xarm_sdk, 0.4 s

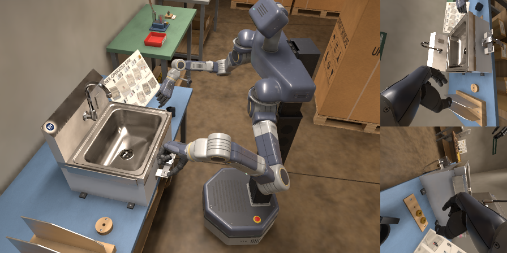R 520 -202 903, 56 -1 -83, 3 100 1, 26, tips 15 18 124, 15 76 126, 6 43 75, -10 40 66, -21 39 60. L 457 476 1173, 54 20 -82, -47 88 -10, 37, tips 15 -21 124, 24 -73 125, 6 -73 125, -10 -41 66, -22 -39 60. Base. Camera 410 1069 1927, -4 -72 -69, -100 3 2
right.set_servo_cartesian([520.1, -201.8, 902.8, 179.2, 34.1, 177.8])
right.set_gripper_position(231)
right.move_thumb(15.1, 18.3, 124.4)
right.move_index(15.3, 75.7, 125.5)
right.move_middle(6.1, 43.2, 74.6)
right.move_ring(-9.9, 40.2, 66.5)
right.move_little(-20.9, 38.9, 59.7)
left.set_servo_cartesian([457.2, 475.6, 1173.2, -173.1, 34.6, -147.8])
left.set_gripper_position(330)
left.move_thumb(15.3, -20.6, 124.0)
left.move_index(23.9, -72.9, 125.2)
left.move_middle(6.3, -72.8, 125.0)
left.move_ring(-10.1, -40.6, 66.3)
left.move_little(-21.6, -38.8, 59.7)
base.move(0.0, 0.0, 0.0)

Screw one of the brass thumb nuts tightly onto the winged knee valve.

right.set_servo_cartesian([548.9, -181.5, 820.9, 180.0, 34.7, 179.6])
right.set_gripper_position(229)
right.move_thumb(15.0, 18.4, 124.4)
right.move_index(15.3, 75.6, 124.7)
right.move_middle(6.1, 43.3, 74.7)
right.move_ring(-9.9, 40.2, 67.0)
right.move_little(-21.0, 39.0, 59.1)
left.set_servo_cartesian([457.0, 475.8, 1173.1, -173.2, 34.6, -147.8])
left.move_thumb(15.5, -20.1, 124.1)
left.move_index(24.5, -73.2, 125.1)
left.move_middle(6.3, -72.9, 124.9)
left.move_ring(-10.2, -40.7, 66.1)
left.move_little(-21.4, -38.7, 59.8)
base.move(0.0, 0.1, 0.0)
